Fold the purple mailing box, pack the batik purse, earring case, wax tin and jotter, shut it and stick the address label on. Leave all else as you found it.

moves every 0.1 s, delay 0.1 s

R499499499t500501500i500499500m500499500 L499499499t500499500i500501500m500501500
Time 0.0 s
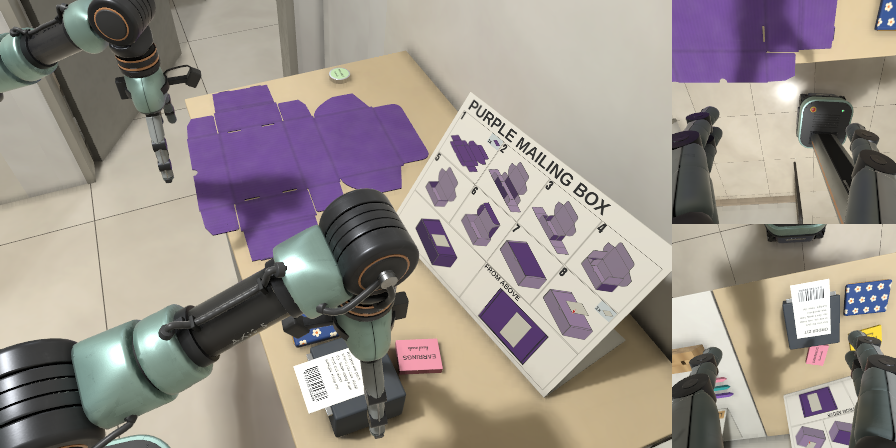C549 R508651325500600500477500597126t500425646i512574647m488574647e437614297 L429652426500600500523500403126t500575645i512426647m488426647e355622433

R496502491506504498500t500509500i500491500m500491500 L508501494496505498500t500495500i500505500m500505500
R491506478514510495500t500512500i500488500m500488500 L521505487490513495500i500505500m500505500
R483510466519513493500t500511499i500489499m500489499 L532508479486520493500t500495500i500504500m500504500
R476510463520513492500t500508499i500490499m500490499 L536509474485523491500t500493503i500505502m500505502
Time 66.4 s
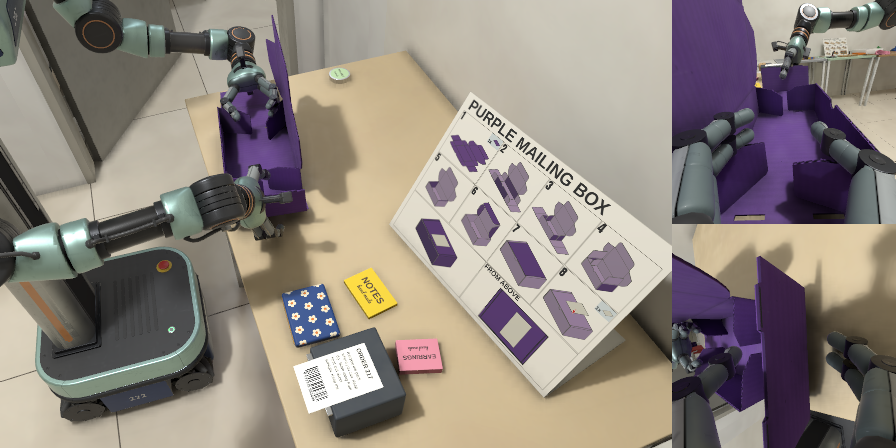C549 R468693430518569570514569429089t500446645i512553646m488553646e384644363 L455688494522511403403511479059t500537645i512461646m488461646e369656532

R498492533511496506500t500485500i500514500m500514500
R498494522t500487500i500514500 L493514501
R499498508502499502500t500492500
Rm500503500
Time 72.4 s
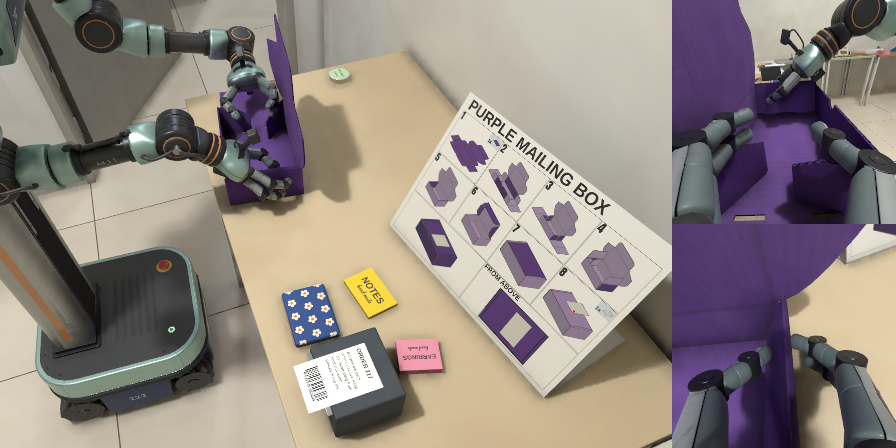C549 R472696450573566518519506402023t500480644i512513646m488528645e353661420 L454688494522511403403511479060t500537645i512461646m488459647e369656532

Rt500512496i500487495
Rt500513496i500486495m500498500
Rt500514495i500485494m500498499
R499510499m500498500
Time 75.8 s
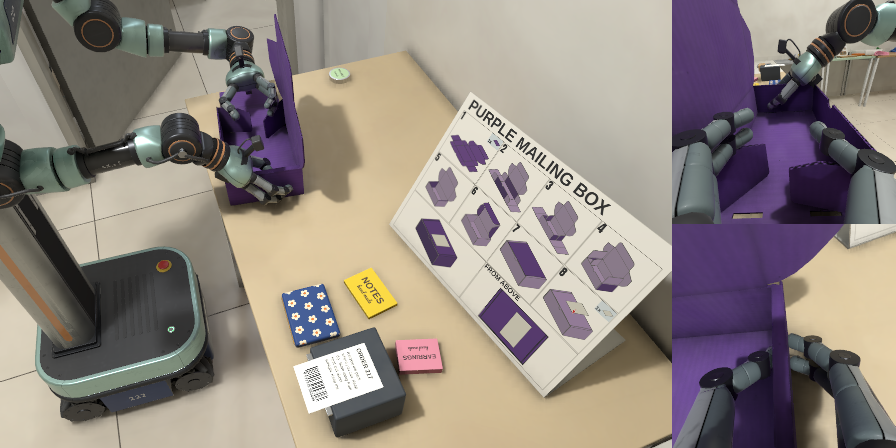C549 R472700449570570516520503402005t500490643i512512648m488513643e355661419 L454688494521511403403511480061t500537645i512461646m488458647e369656532

R500490502499498495500t500497502i500494498m500506504
R501489502t500505498i500486494m500500501
R500494501500500497500t500511496i500483493m500495500
Rt500514494i500482492m500491498
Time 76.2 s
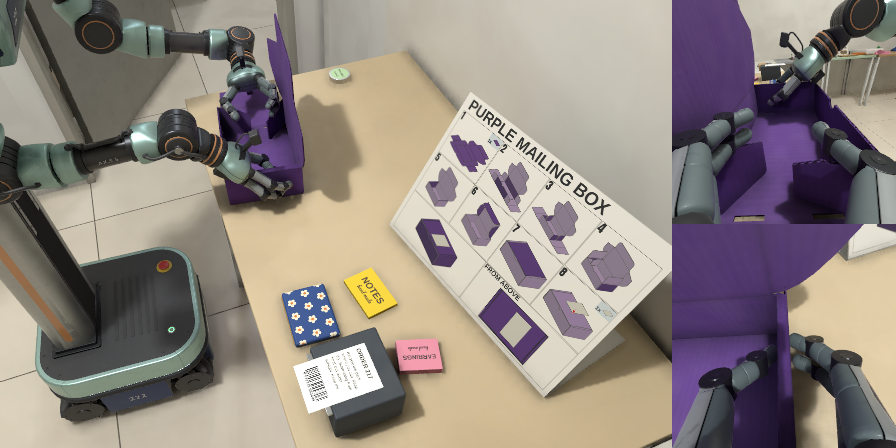C549 R472698449572567516521501402006t500490643i512512648m488514644e353661421 L454688494522511403403511479061t500538645i512461646m488458647e369657532

Rt500513494i500480491m500492498
Rt500514493i500478490m500492497
hold
Rt500516492i500477490m500491497
R501500501
R501505502
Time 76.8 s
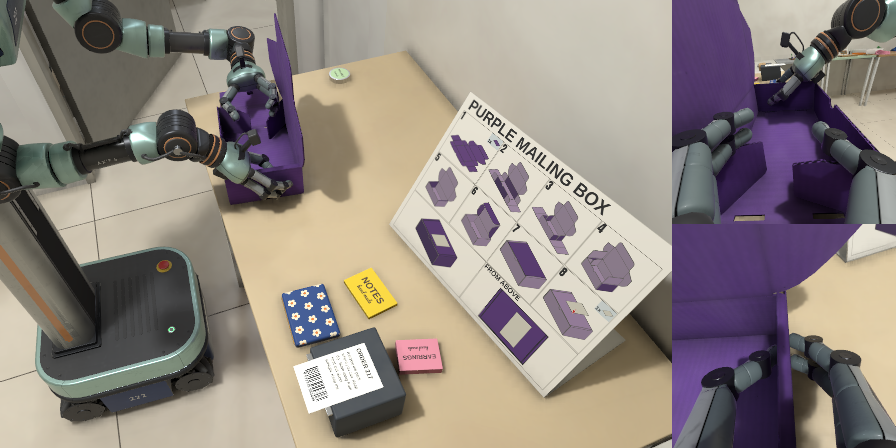C549 R472698449573567516521501402004t500491643i512511648m488512645e353661421 L454688494522511403403511479061t500538645i512461646m488458647e369657532

R501510502499499500500
R500514502
R500519501
R500524501
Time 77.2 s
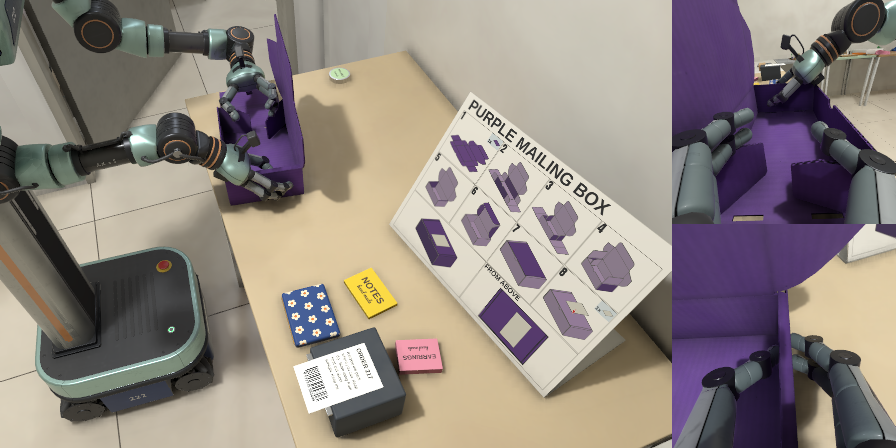C549 R472699449575565516521500402003t500492643i512512648m488512644e353661420 L454688494522511403403511479060t500537645i512461646m488458647e369656532

R500528501
R500528501
hold
hold
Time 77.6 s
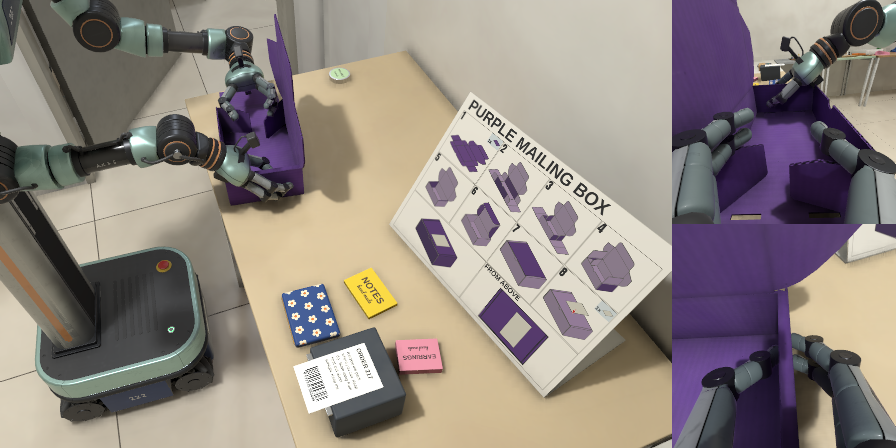C549 R472699449574565516521500402003t500492643i512512648m488512644e354661420 L453688494522511403403510479060t500536645i512461646m488458647e370656532

hold
R500527501t500513494i500478491m500492497
Rt500511495i500480492m500494498
R500527501t500509496i500482492m500495498
R500527501t500507497i500483493m500496499
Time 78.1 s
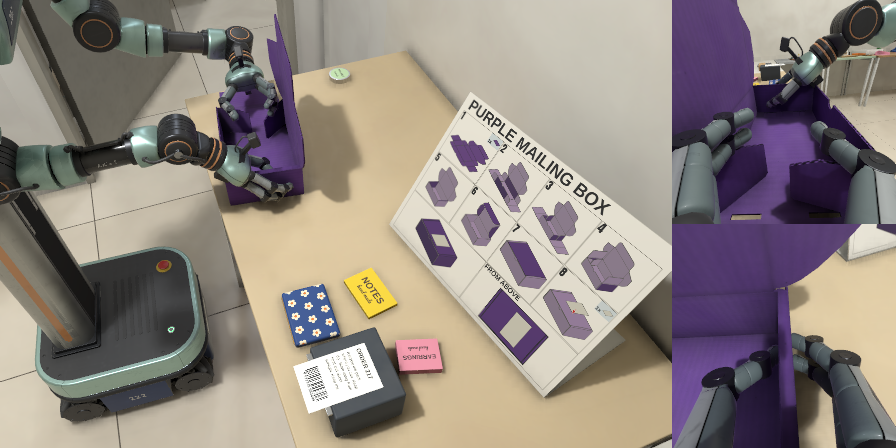C549 R472700449573566516521500402004t500491643i512512648m488513644e354661420 L453688494522511403403510479060t500536645i512461646m488458647e370656532

R500528501m500497499
Rt500506498i500484494
Rm500497499
Rt500505498i500485494m500498499
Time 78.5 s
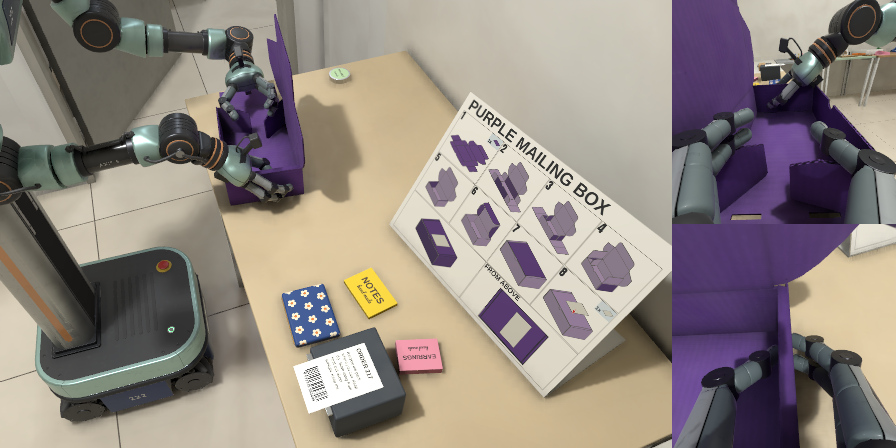C549 R472700449571568515521500402005t500491643i512512648m488513645e355661420 L453688494522511403403510479060t500536645i512461646m488458647e370656532

hold
R501526501
hold
Ri500485495m500498500
R501524501t500504499i500489497
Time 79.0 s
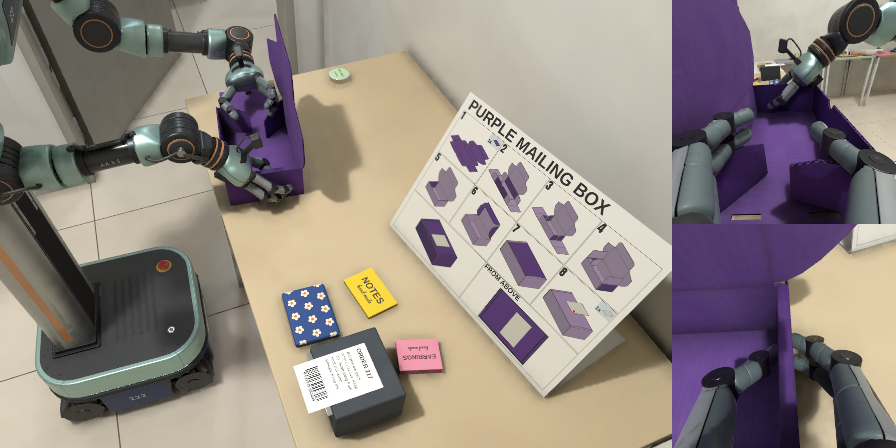C549 R472701449571569515521500402005t500491643i512512648m488514645e355661420 L453688494522511403403510479060t500536645i512461646m488458647e369656532

R501519501501500497500t500501500i500496499m500499500
R502513501t500499500i500501500m500501500
R502507501502500496500t500498500i500502500m500502500
R502501500503500495500t500497499i500502499m500503499
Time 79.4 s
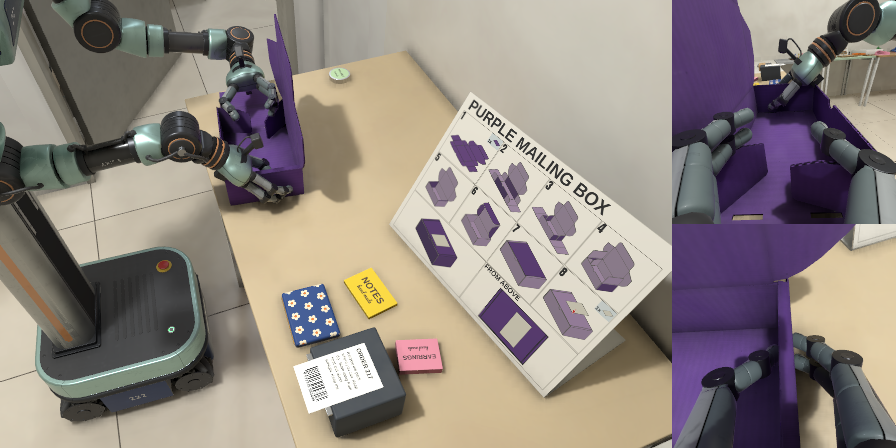C549 R472701449570570516522501402010t500489644i512515649m488516645e355661420 L454688494522511403403511479060t500537645i512461646m488459647e369657532

R502493500503500496500t500496500i500503499m500504500
R502488499502500498500t500486501i500515498m500513501
R501490500t500482501i500513498m500513501
R501495500t500483500m500508501
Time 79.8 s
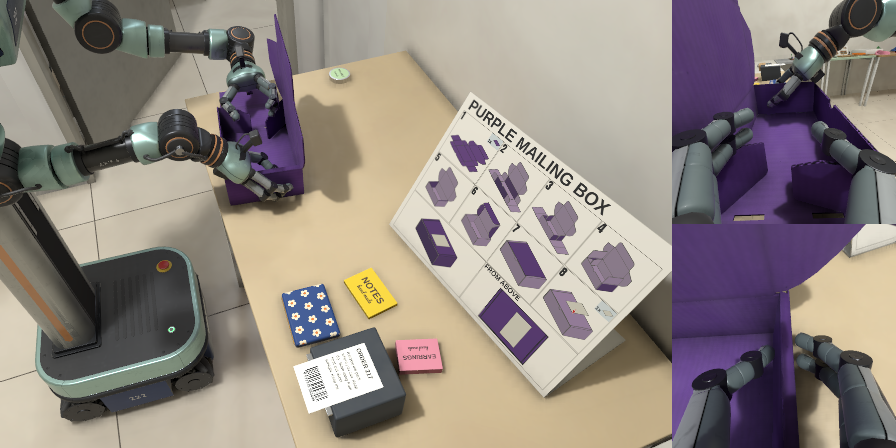C549 R472697449571568518522503402038t500472645i512527647m488527646e354661420 L454688494522511403403511479060t500537645i512461646m488459647e369657532

Rt500488500i500503500m500502501
Rt500493500
Rt500497500i500499500
Rt500500501
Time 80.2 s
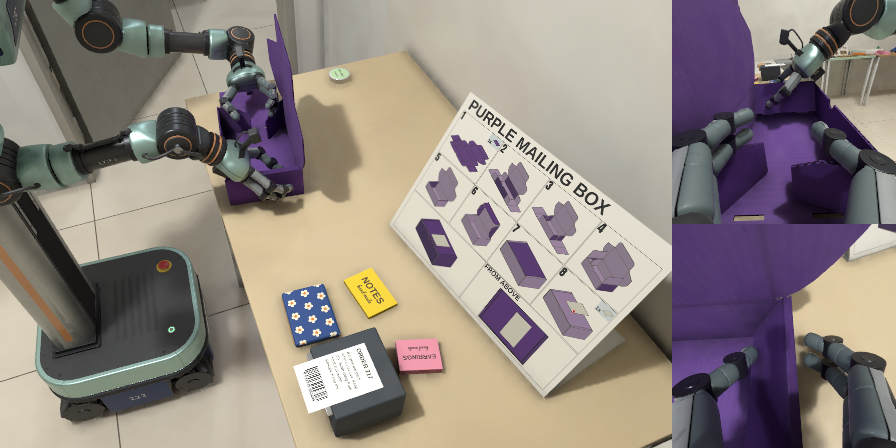C549 R472697449571568518522503402048t500463645i512528647m488528647e354661420 L454688494522511403403511479060t500537645i512461646m488459647e369657532

R501502499t500503501
Rt500504501
Rt500505500
Rt500505500
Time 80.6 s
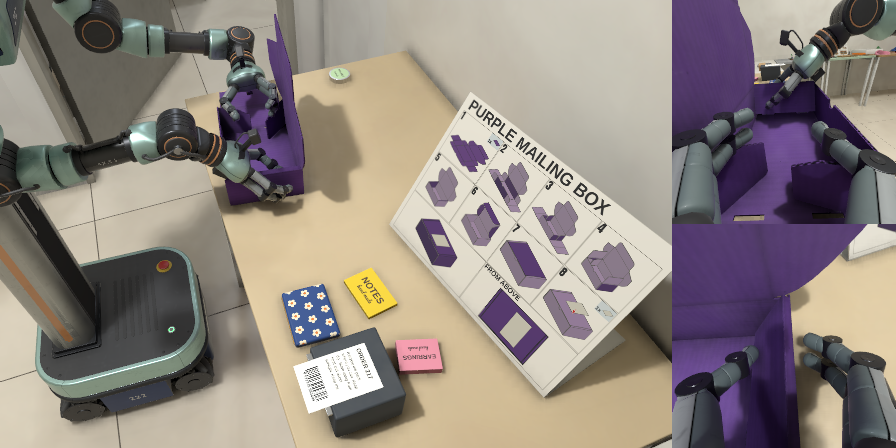C549 R472697449571568518522503402044t500466646i512528647m488528647e354661419 L454688494522511403403511479060t500537645i512461646m488459647e369657532

R502501500t500506500
Rt500506499
hold
R501501500t500505499
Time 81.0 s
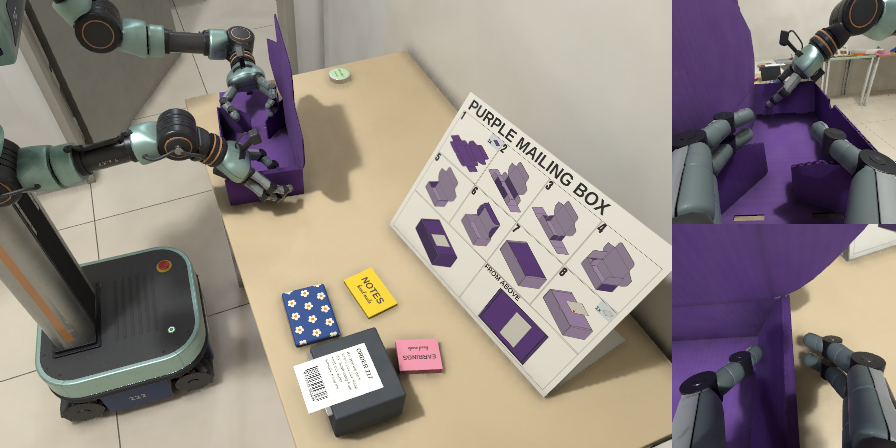C549 R472697449571568518522503402041t500470646i512528647m488528647e354661419 L454688494522511403403511479060t500537645i512461646m488459647e369657532

hold
hold
Rt500504499
Rt500503500i500496500m500496500
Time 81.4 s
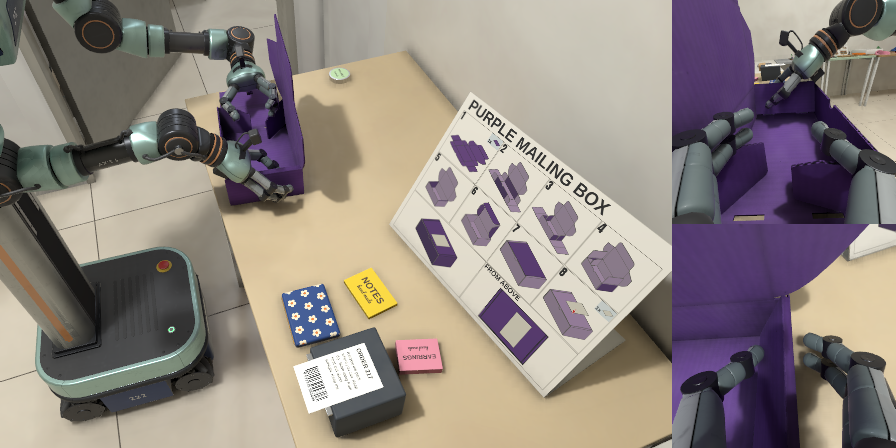C549 R472697449571568518522503402040t500471646i512528647m488528647e354661419 L454688494522511403403511479060t500537645i512461646m488459647e369657532

R501502498499500499500t500501500i500495500m500495500
R502503498497500498500i500495500m500495500
R502503498i500495500m500495500
R501502499i500495500m500495500
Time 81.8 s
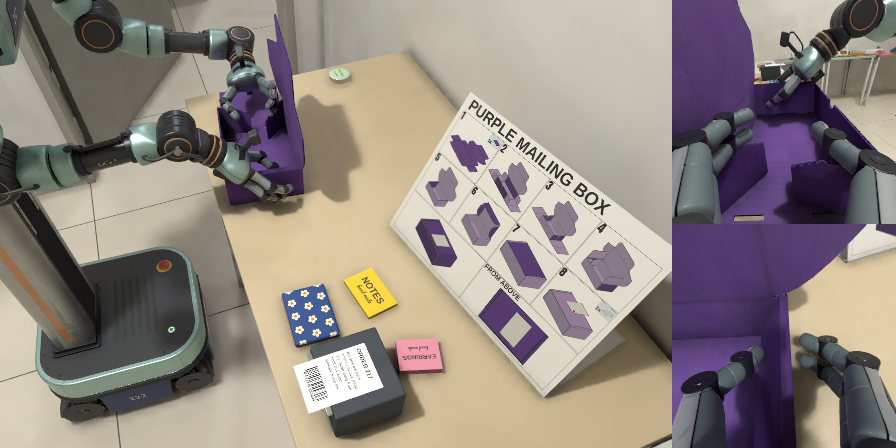C549 R472698449573567516522500402033t500471646i512521647m488522647e354661420 L454688494522511403403511479060t500537645i512461646m488459647e369657532

Ri500495500m500495500
Ri500494500m500495500
Ri500494500m500495500
Ri500494500m500495500
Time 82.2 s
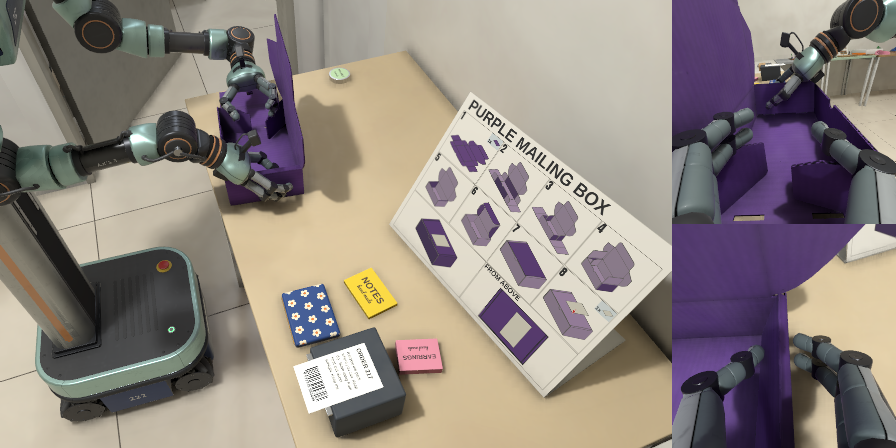C549 R472698448573567516522500402028t500471646i512516647m488516647e353661419 L454688494522511403403511479060t500537645i512461646m488459647e369657532

Ri500494500m500495500
Ri500494500m500495500
Ri500494500m500495500
Ri500499500m500494500
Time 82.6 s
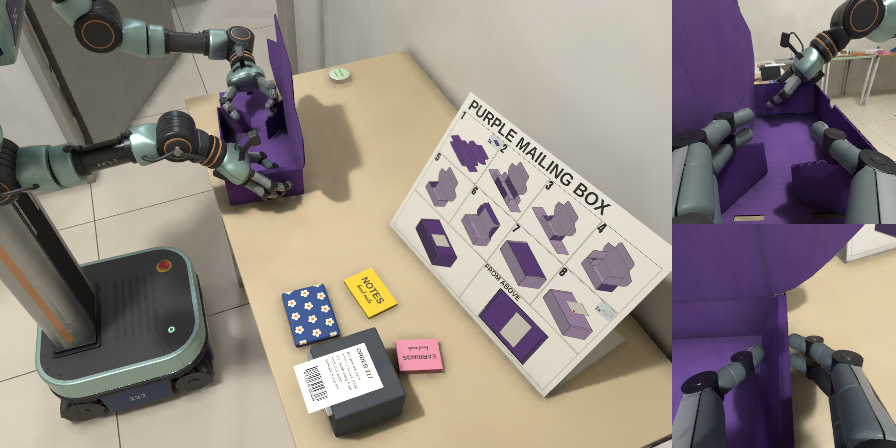C549 R472698448573567516522500402023t500471646i512511648m488511647e353661419 L454688494522511403403511479060t500537645i512461646m488459647e369657532

Rt500503499i500497498m500498499
Rt500509498i500492497m500495498
R501502501t500514496i500488495m500491495
Rt500515495i500487494m500489494
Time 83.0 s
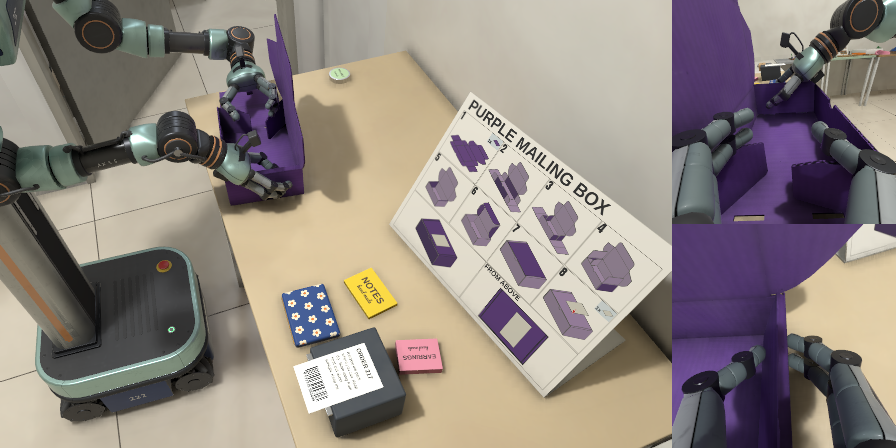C549 R473698448573567516522500402015t500477645i512509647m488509646e353661419 L454688494522511403403511479060t500537645i512461646m488459647e369657532

R501503501t500512496i500486494m500487494
R500506502t500507498i500486494m500487495
R499508502
R499510503
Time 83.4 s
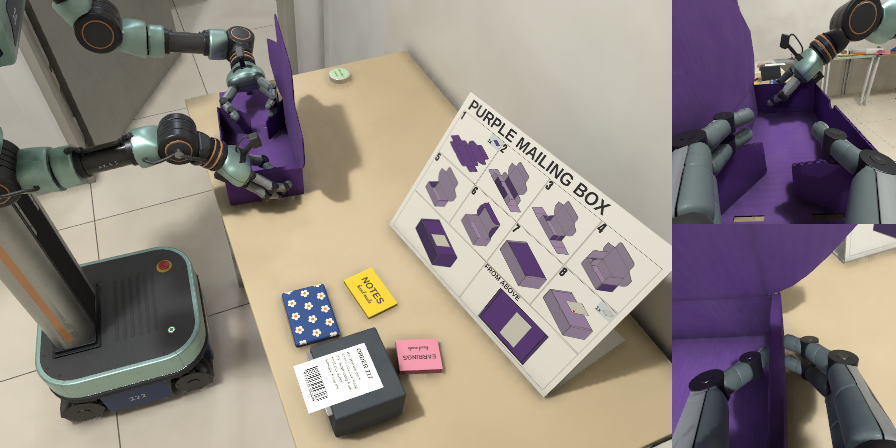C549 R473699447574566516521500402006t500482643i512505645m488505645e354661419 L454688494522511403403511479061t500538645i512461646m488458647e369656532

R499513503m500490496
R499515503i500489496
R499516503t500507498i500490496m500492497
R499517504
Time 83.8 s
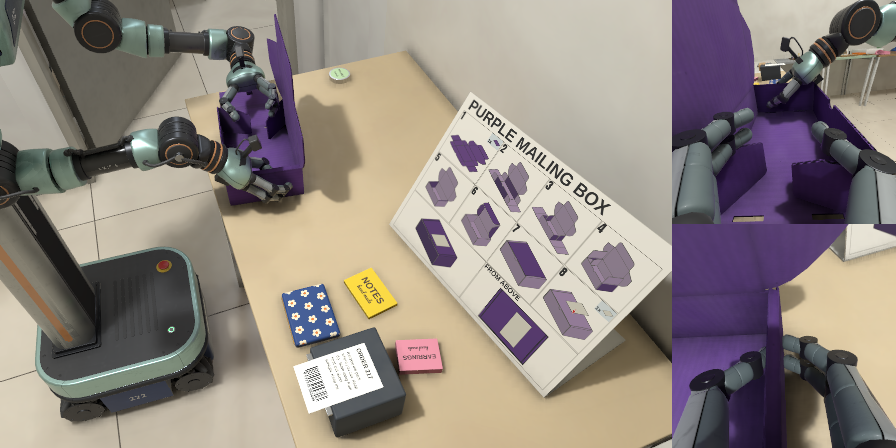C549 R473700447574566516521500402004t500483643i512505645m488505645e354661418 L454688494522511403403511479061t500537645i512461646m488458647e369656532

R499521504
R499525503
R499526503
hold
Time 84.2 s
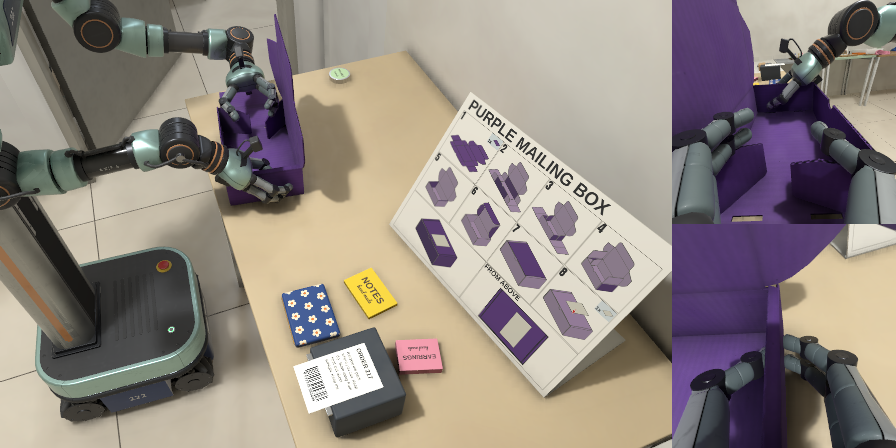C549 R473701448572567517522500402004t500484643i512505645m488506645e355661418 L454688494522511403403511479060t500536645i512461646m488458647e370656532

R499524503
hold
hold
R499515504499501497500t500504499i500491497m500493497
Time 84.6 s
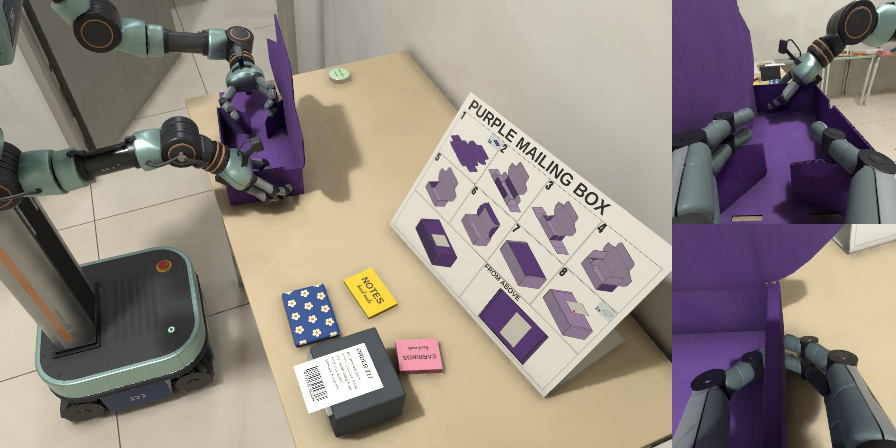C549 R473701448571568517522501403005t500484643i512506646m488506645e356661418 L454688494522511403403511479060t500536645i512461646m488458647e369656532

R499507505497501497500t500502500i500497499m500497499
R500500505t500499500i500499500m500499500
R500494505499501496500t500497502m500500501
R500494504t500503500i500493497m500495498
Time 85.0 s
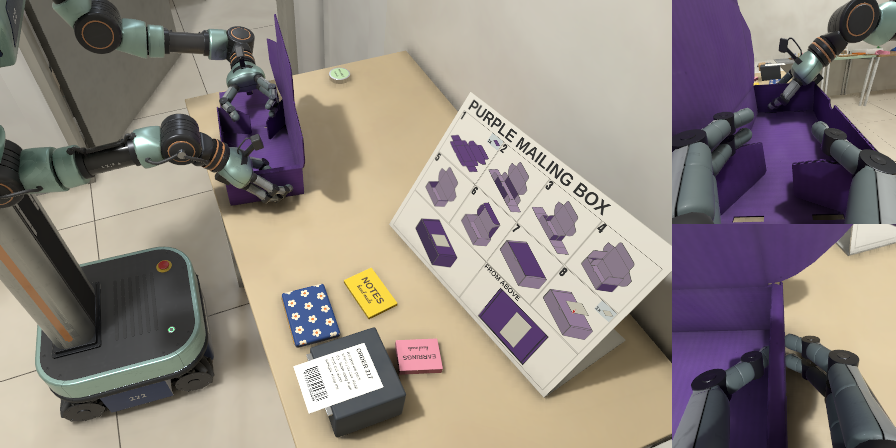C549 R472700448571569516523498403009t500482644i512509647m488509647e354661420 L454688494522511403403511479061t500538645i512461646m488458647e369657532

Rt500510497i500488494m500489495
Rt500512495i500485493m500487493
Rt500510496i500484493m500486493
Rt500508497m500486494
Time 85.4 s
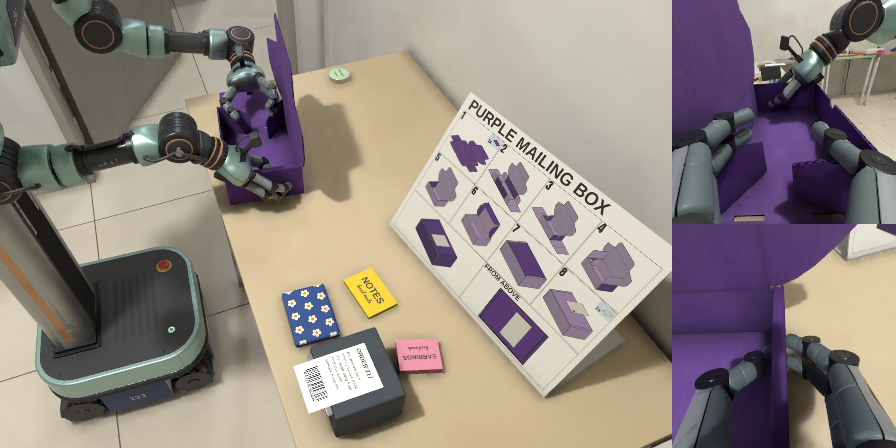C549 R473699448572568514522497402004t500486643i512508647m488508646e354661421 L454688494522511403403511479061t500538645i512461646m488458647e369657532

hold
R500504503
R500509503
R500513503
R500517503
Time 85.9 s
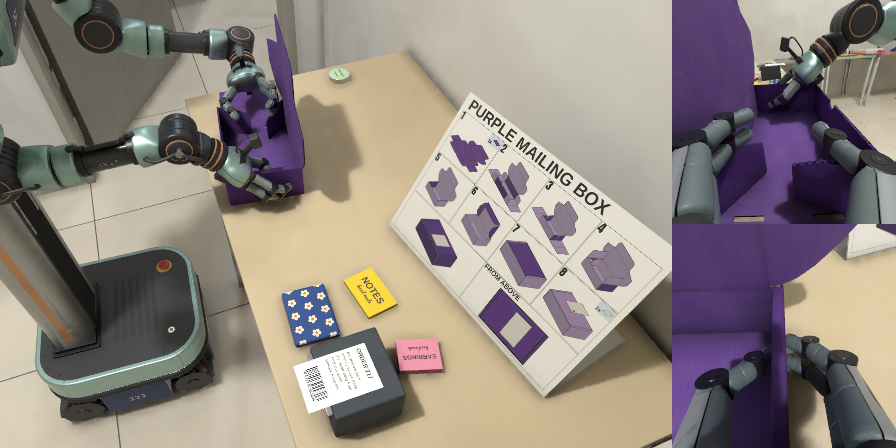C549 R473700448573567515522497402004t500486643i512507647m488507647e354661420 L454688494522511403403511479061t500538645i512461646m488458647e369656532

R500521503t500509496i500486494m500488494
R500525503
R500525503
R500525503
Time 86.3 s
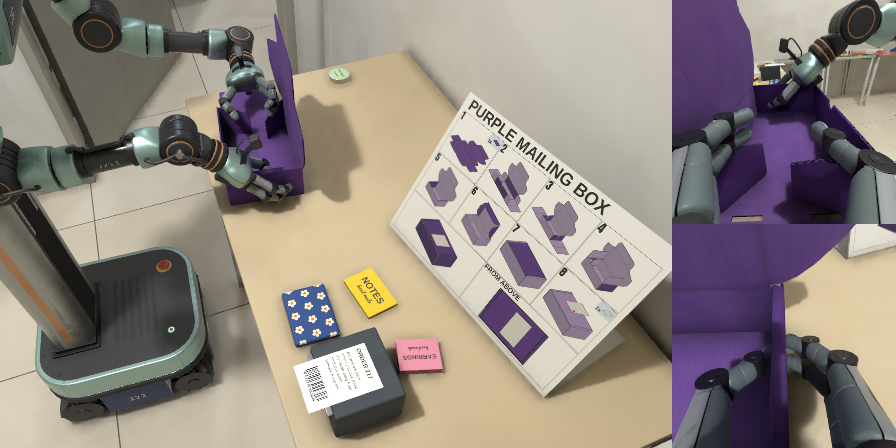C549 R473700448572567515522498403004t500486643i512508647m488507646e355661419 L454688494522511403403510479060t500537645i512461646m488458647e369656532

hold
hold
R500525501t500510496i500485493m500487494
R501526499
R501526497
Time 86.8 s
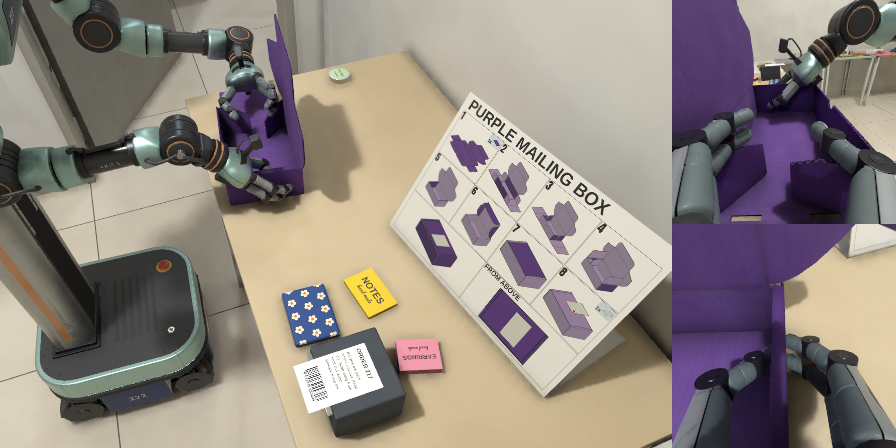C549 R473701448572568515522498403004t500486643i512507647m488507646e355661419 L454688494522511403403510479060t500537645i512461646m488458647e369656532

R501527496t500511496
R501527496
hold
hold
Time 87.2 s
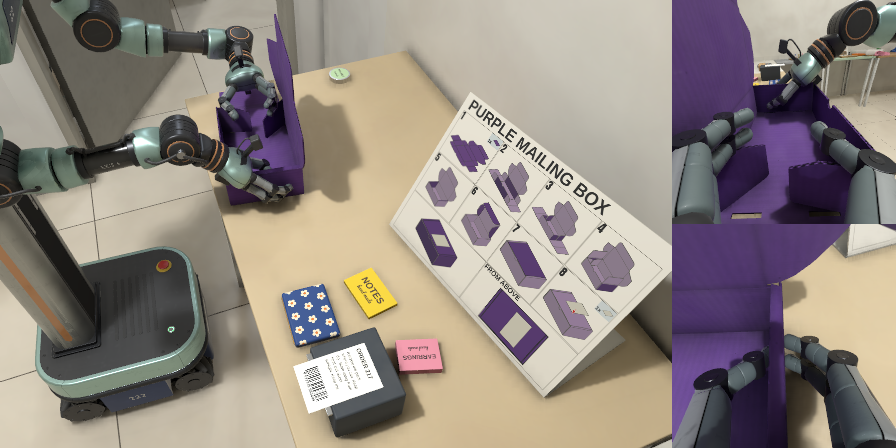C549 R473701448572568515522498402004t500485643i512506646m488506646e355661418 L453687495522510403403510479059t500536645i512461646m488459647e369656532

R501518499500500498500t500506498i500493498m500494498 L498513499
R500509502t500501500i500500501m500501500 L498512499
R500502503t500499500i500501500m500501500 L497510499
R500496504501500497500 L496508499
R500495503
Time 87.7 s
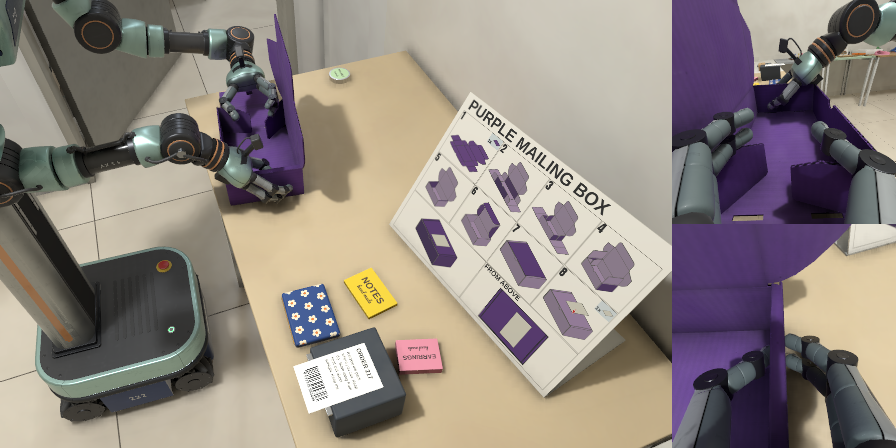C549 R472700448571569515522498402008t500484644i512509647m488508646e354661420 L454688494522511403403510479061t500538645i512461646m488459647e368657532

hold
hold
Ri500497498
Rt500502499i500496498m500496498 L496507500
